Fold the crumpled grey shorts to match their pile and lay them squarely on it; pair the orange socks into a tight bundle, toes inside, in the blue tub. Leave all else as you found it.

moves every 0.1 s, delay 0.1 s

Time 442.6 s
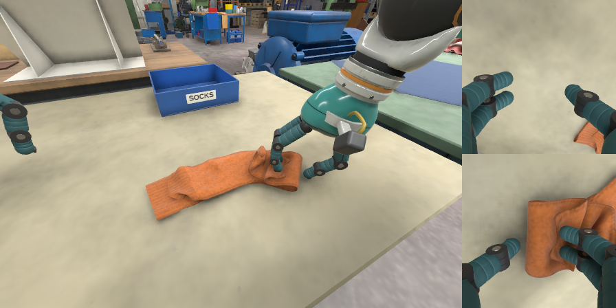C542 R535557302477597506406476525040t500472645i512528647m488529646e614466306 L427537287500600500557500582054t500536645i512465647m488465647e392462223 E472542

R497503501501500504500t500521492i500482494m500482495
R499501500501501503500t500522491i500481494m500480494
R499501500501501502500t500512496i500487497m500487496
R499501500501500502500t500505500i500493500m500493499
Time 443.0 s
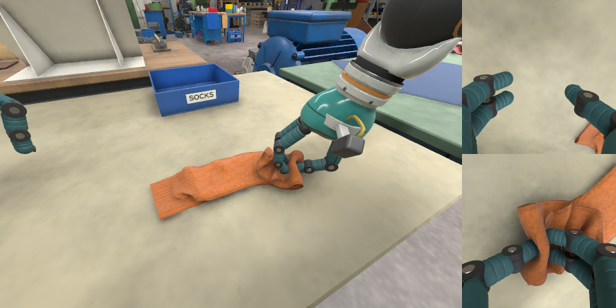C542 R534558302473596507407472525003t500492639i512512642m488513643e615466305 L427536287500600500557500582054t500536645i512465647m488465647e392462222 E472542

R498501501500499502500t500502501i500496500m500496500
R498500501500500502500t500501501i500497500m500497500
R498501501501500503500t500502500i500496500m500496500
R498501501t500502500i500497500m500497500
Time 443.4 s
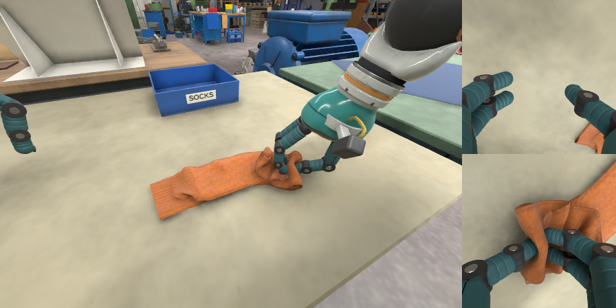C542 R533558302470595508408469524004t500491641i512512644m488513644e616466304 L427536287500600500557500582054t500536645i512465647m488465647e392462222 E472542

R498501501500500502500t500507498i500493498m500493498
R498501501500500502500t500509497i500491497m500491497
R498501501501500502500t500515493i500486495m500486495
R498501500501500502500t500517491i500484493m500484493
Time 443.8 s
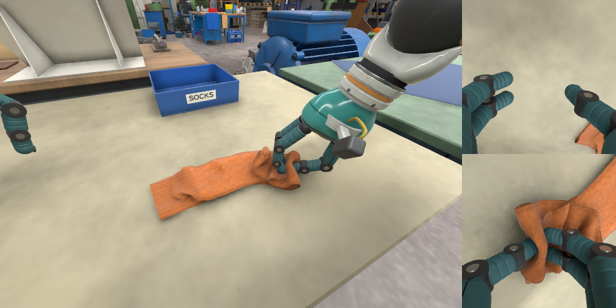C542 R532558302466594509409465524003t500491642i512511645m488512645e617467304 L427536287500600500557500582054t500536645i512465647m488465647e392462222 E472542

R498501500501500503500t500521488i500481491m500481491
R498502501t500522488i500480491m500480491
R498502501500500502500
R498501501501500502500t500522487
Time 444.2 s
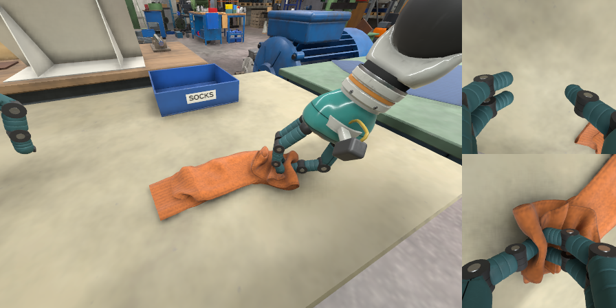C542 R531558302463592510411462524001t500492642i512510645m488511645e618467303 L427536287500600500557500582054t500536645i512465647m488465647e392462223 E472542

R498501501501500502500i500480490m500479490
hold
hold
hold
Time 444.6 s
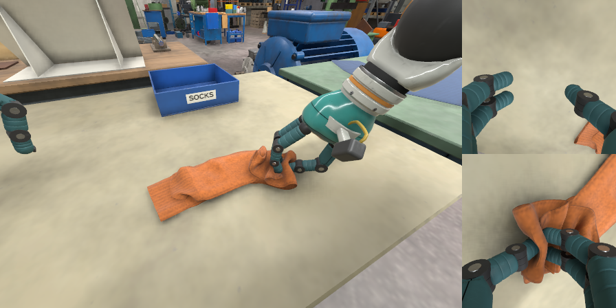C542 R531558303461591511412459523001t500492642i512511645m488511645e618467303 L427536287500600500557500582054t500536645i512465647m488465647e392462222 E472542

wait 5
R500501500500500499500
R498498501499499495500
R496494501497498490500
R494491502497497488500
R494491501497497488500e476494516
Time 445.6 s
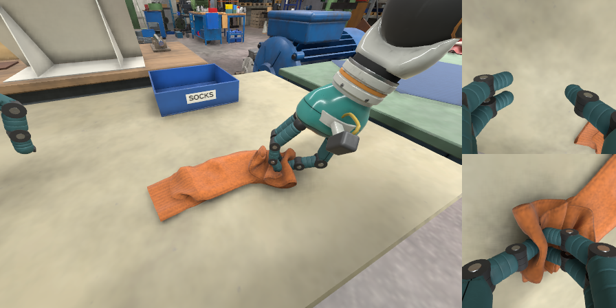C542 R530556303469595508408468522001t500492642i512510645m488511645e615467305 L427536287500600500557500582054t500536645i512465647m488465647e392462222 E472542

R495491501497497488500i500480490
R494491501497497487500
R494493501497496487500
R493495502498495487500
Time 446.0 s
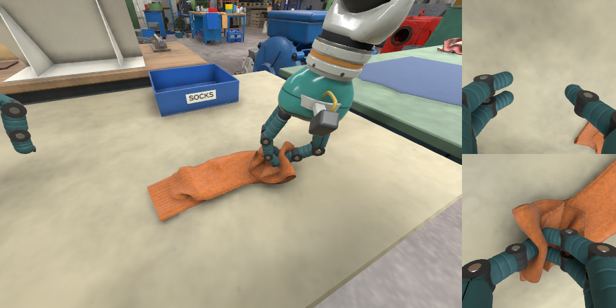C542 R528553303487599503403487519001t500492642i512510645m488511645e605465311 L427536287500600500557500582054t500536645i512465647m488465647e392462222 E472542

R492496502498495486500
R492496502498495486500
R492496502498495487500
R493496502498495487500
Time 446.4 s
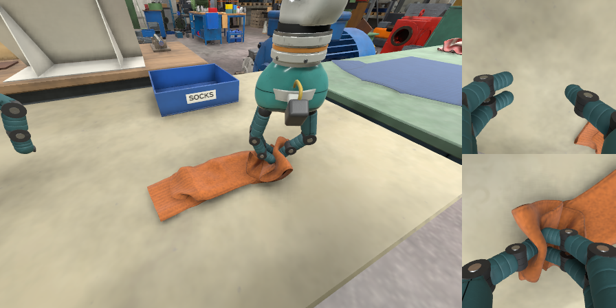C542 R525551304507600500401507511001t500492642i512510645m488510645e592465317 L427536287500600500557500582054t500536645i512465647m488465647e392462222 E472542

R493497502498495486500
R492497501499494486500t500523486
R491500501500494486500
R491504501501494487500
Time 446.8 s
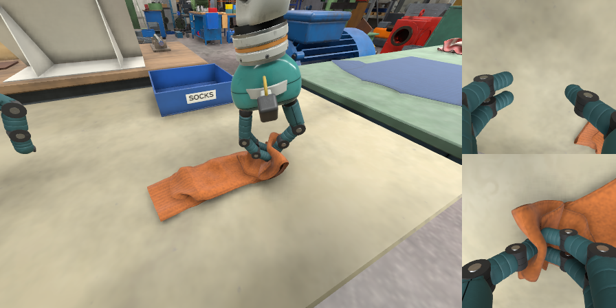C542 R523549305526596500404526502001t500492642i512509645m488510645e577466320 L427536287500600500557500582054t500536645i512465647m488465647e392462222 E472542

R491507501501493487500
R490506500501493487500
R490506500501493486500
R491507501501493486500
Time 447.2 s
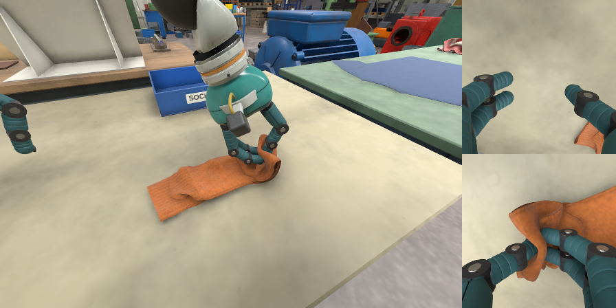C542 R519552306545589504411545494000t500492642i512509645m488510645e561469320 L427536287500600500557500582054t500536645i512465647m488465647e392462222 E472542

R491507501501493487500
R491506500501494488500
R495503500500496492500
R498501500
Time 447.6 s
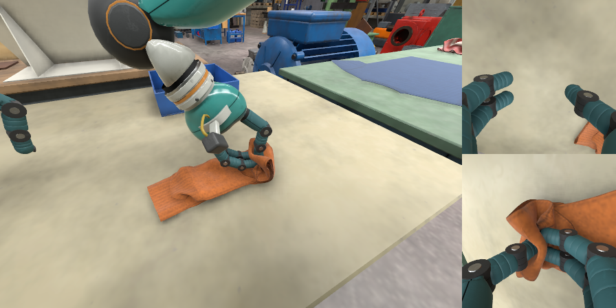C542 R516554306560579510422561487000t500492642i512509645m488510645e547473318 L427536287500600500557500582054t500536645i512465647m488465647e392462222 E472542

hold
hold
hold
hold
R498498499500498499500e493494499
